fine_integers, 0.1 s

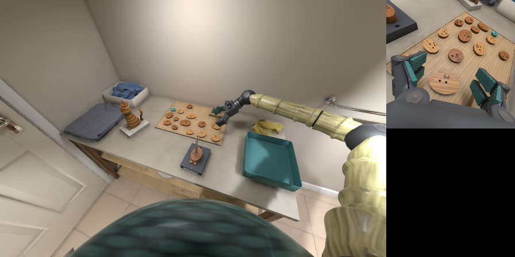R 781 -102 79, -11 74 -67, 99 15 0, 103. Base. Head 4 46. Camera 130 5 656, 69 5 -72, 7 -100 0
78113,-10174,7895,-15733,-18289,-7068,10297,0,0,0,705,8108

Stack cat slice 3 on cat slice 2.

78148,-10228,7467,-15734,-18288,-7067,10298,1,0,0,701,8105
